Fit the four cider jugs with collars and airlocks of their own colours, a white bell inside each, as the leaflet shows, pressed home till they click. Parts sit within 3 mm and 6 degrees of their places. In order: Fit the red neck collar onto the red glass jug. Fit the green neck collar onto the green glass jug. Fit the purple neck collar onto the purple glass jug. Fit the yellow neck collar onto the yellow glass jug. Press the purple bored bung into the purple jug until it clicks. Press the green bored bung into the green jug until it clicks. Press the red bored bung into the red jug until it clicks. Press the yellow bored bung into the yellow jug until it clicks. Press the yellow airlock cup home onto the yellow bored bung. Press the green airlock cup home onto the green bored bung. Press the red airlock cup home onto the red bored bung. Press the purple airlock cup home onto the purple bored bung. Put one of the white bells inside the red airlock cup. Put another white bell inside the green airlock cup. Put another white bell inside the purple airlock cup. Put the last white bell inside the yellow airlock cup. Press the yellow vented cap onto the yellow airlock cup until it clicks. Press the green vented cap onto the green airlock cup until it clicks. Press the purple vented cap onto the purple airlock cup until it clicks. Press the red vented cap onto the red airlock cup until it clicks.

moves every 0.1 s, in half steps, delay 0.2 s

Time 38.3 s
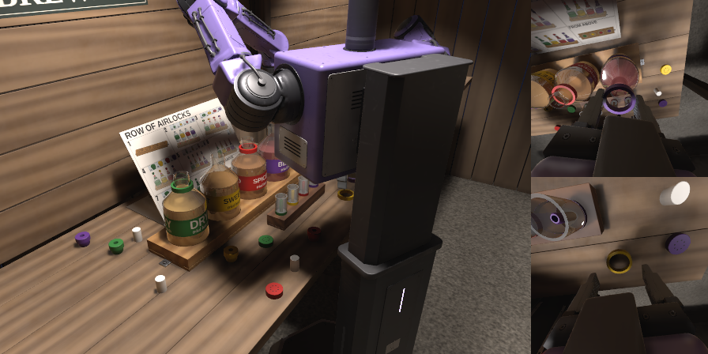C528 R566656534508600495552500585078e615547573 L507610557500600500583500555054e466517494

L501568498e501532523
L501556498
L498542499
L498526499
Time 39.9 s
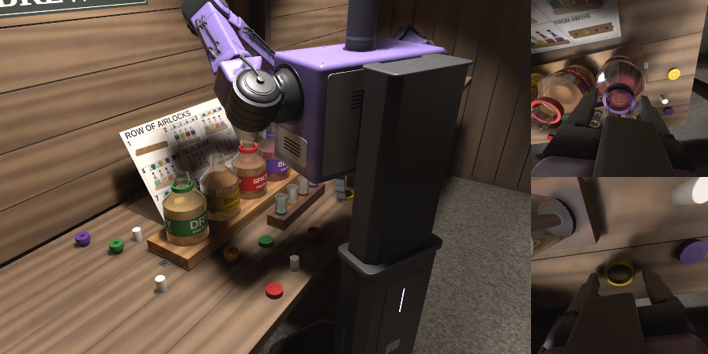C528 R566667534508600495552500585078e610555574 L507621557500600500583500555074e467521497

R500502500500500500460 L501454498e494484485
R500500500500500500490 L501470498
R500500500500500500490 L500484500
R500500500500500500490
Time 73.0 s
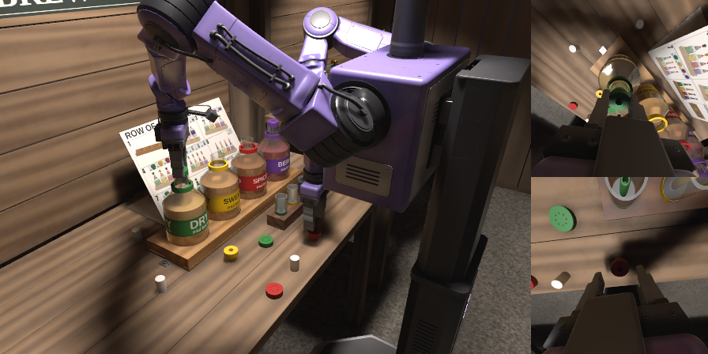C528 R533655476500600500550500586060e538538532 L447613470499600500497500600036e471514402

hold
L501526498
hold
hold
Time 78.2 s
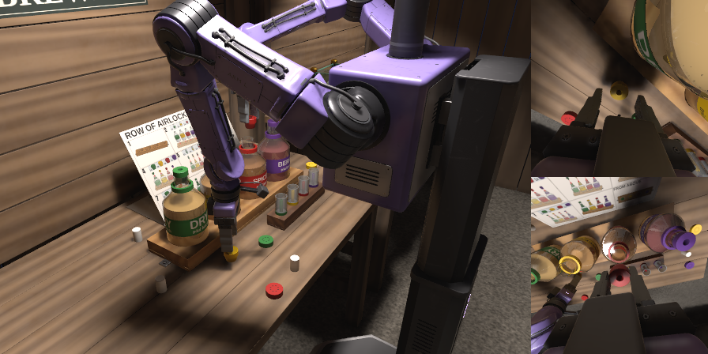C528 R488600527501600499563500578036e564523552 L477655455500600500507500600060e470523423

hold
hold
hold
R500500500
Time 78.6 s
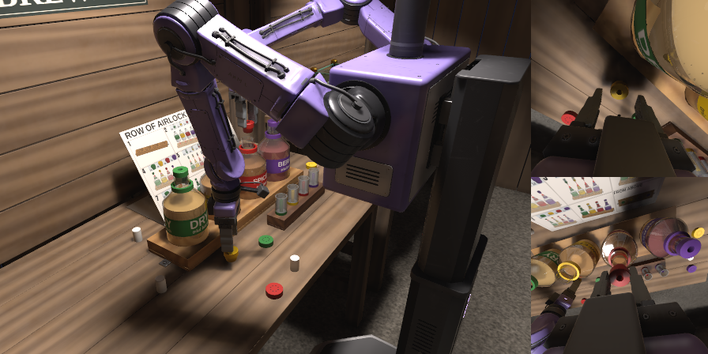C528 R487603528500600500563500578036e564523552 L477655455500600500507500600060e470523423

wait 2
R499508502
R497518501
R497528501
R499534502
R499530502
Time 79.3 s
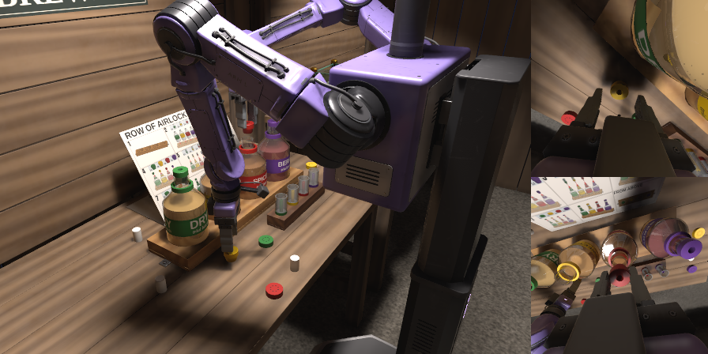C528 R487604528500600499563500578036e563524552 L477655455500600500507500600060e470523423

R500526500
hold
R500508500
hold
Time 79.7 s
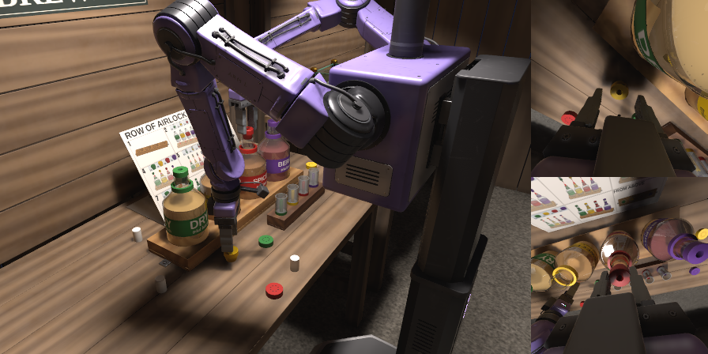C528 R487609528500600499563500578036e562526552 L477655455500600500507500600060e470523423

hold
hold
R500510500
R500520500e495514504
R500526500e495516504
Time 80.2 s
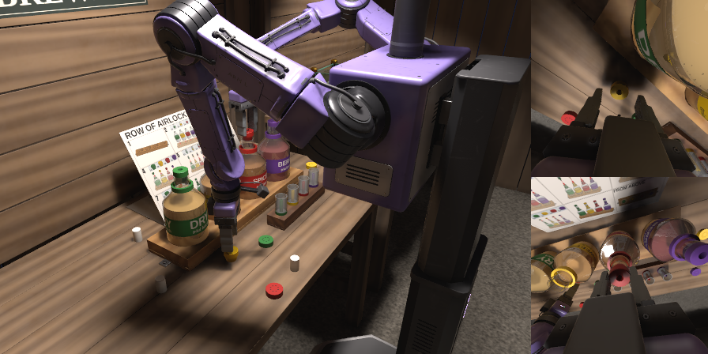C528 R487610528500600500563500578036e562526552 L477655455500600500507500600060e470523423

R500528500e494518506
R500526500
R500526500
R500528500
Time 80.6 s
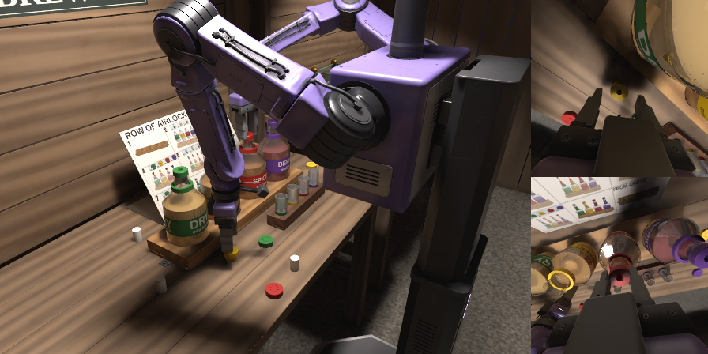C528 R487612528500600500563500578036e561528553 L477655455500600500507500600060e470523423

hold
hold
hold
R500514500
R500504500
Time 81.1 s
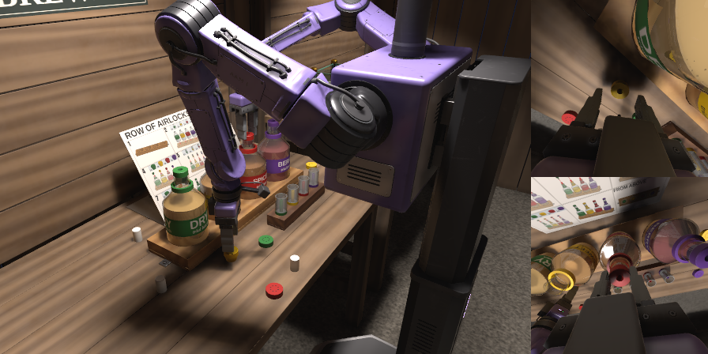C528 R487612528499600500563500578036e561528553 L477655455500600500507500600060e470523423

R500498500
R500494500
hold
hold
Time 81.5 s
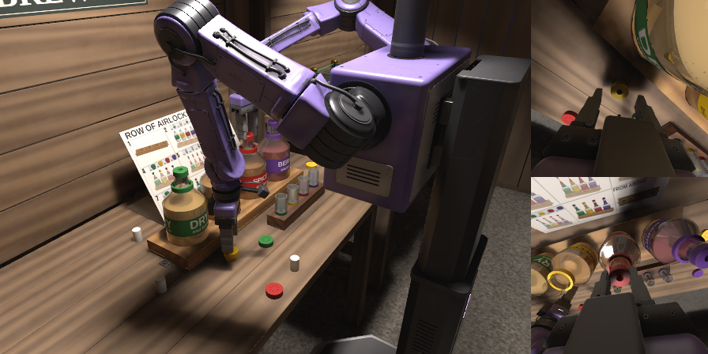C528 R487612528500600500563500578036e561527553 L477655455500600500507500600060e470523423

hold
R500500500
hold
hold
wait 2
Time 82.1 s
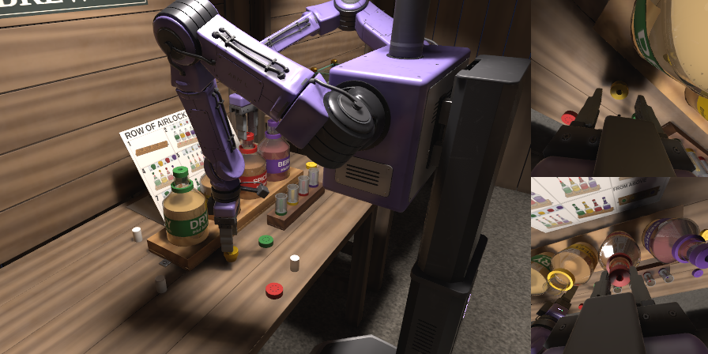C528 R487612528500600500563500578036e561527553 L477655455500600500507500600060e470523423

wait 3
R500500500500500500520 L500504500
L502518501
L502534501
L502546501
R500498500 L500550500
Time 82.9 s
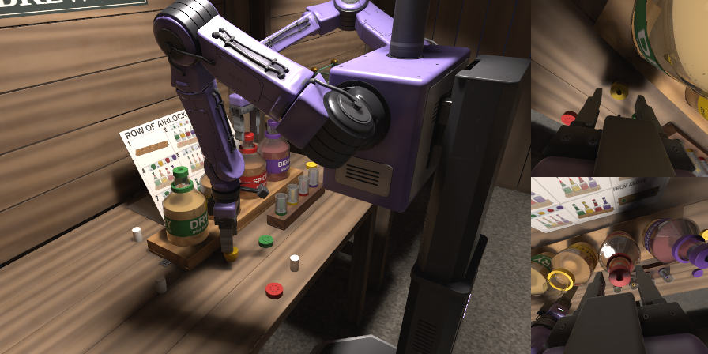C528 R487612528500600500563500578056e561527553 L477656455500600500507500600060e470524425

R500490500 L500538500e498528529
R500478500 L500524500500502500460e498518515
R500470500 L501510498500502500460e499508506
R500470500 L500502500502502501460e501502503
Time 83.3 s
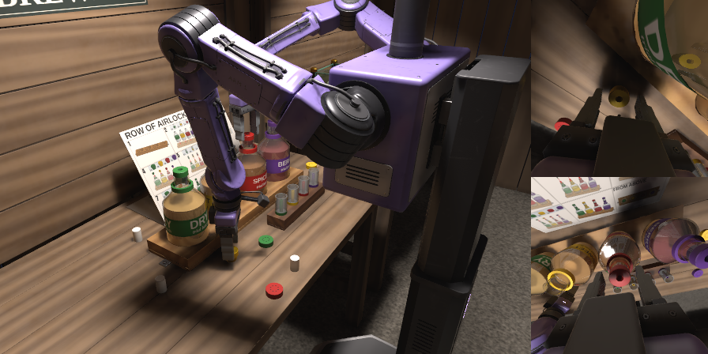C528 R487611528500600500563500578056e562527553 L477663455500600500507500600045e469529430

R500478500500502500500 L500500500500500500490
L500500500500500500490
L500500500500500500490
hold
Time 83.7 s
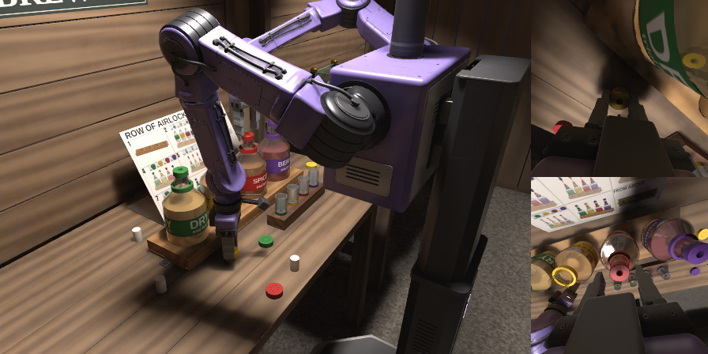C528 R487607528500600500563500578056e562525552 L477663455500600500508500600035e469529430

hold
hold
hold
hold
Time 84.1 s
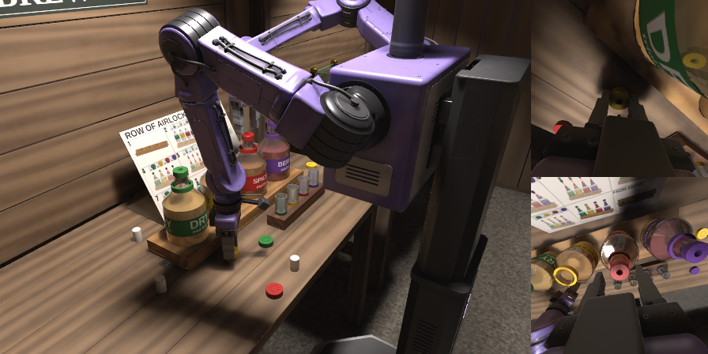C528 R487607528500600500563500577056e562525552 L477663455500600500508500600035e469529430

R514498492500502500500 L500490500
R532496484500508500495 L501474503
R565498465500518500500e538470505 L498446512
R595504448500530500500e553460504 L497416526e503450442
R619510434500540500500e561452502 L495390538e506440423
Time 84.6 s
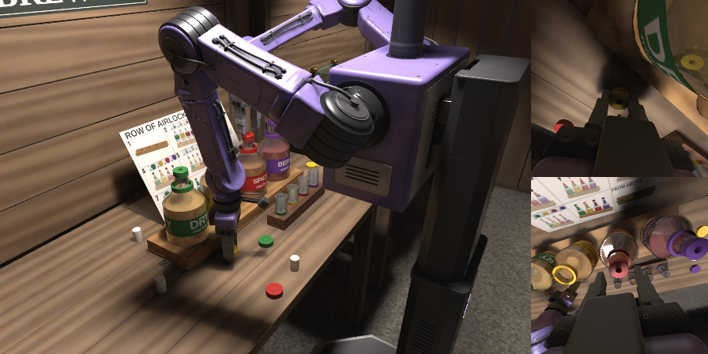C528 R490607526500600500566500575051e565523552 L477661456500600500508500600035e470526429

R631520429500544500500e561450497 L494370544e510438416
R631536429501546498500e549456491 L493360549e514440416
R621556435499546497500e527466488 L491356552e519444424
R593584451499546497500e495486484 L492354555e524450433
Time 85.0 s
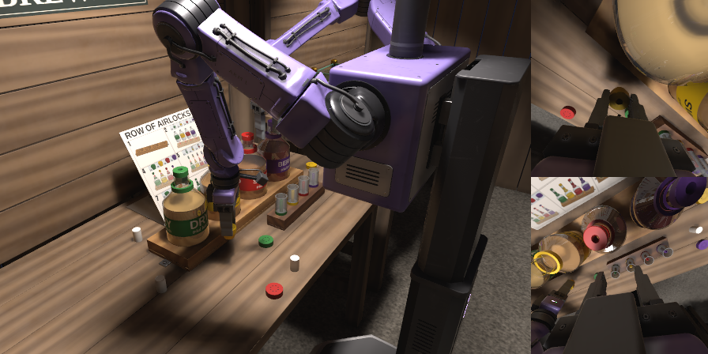C528 R508609516499600500580500560051e573516552 L476643462500600500508500600035e471517417

R564608467498546499500e463504484 L491354557e526456446
R535626483498544499500e436522480 L489356560e528460458
R516630493498540499500e422536480 L487358564e527466472
R505612498500530500500e428538481 L486362570e526472490
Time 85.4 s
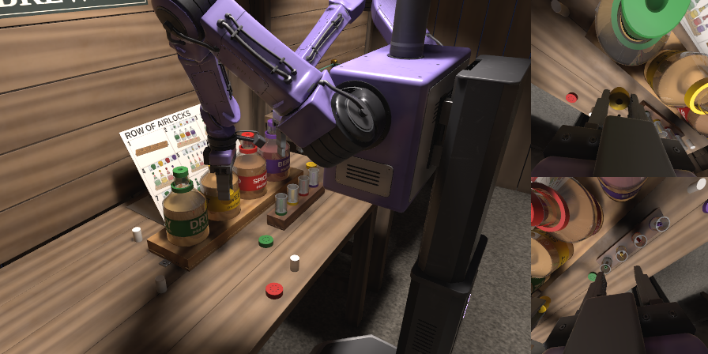C528 R520623510500600500592500540051e571515550 L475622470500600500508500600035e475510408

R503586499500520500500e443534487 L484368578e525478509
R502552501 L481388588e518488533
L478416597e512500557
R502512501 L474458604e503516577
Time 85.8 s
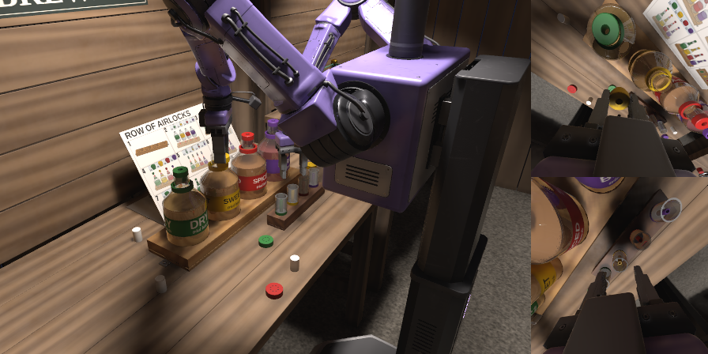C528 R520638510501600500596499527051e561520547 L472602481500600500508500600035e479506408

L472496604e497530588
L476526580e492534576
L483538555e491532557
L492534527
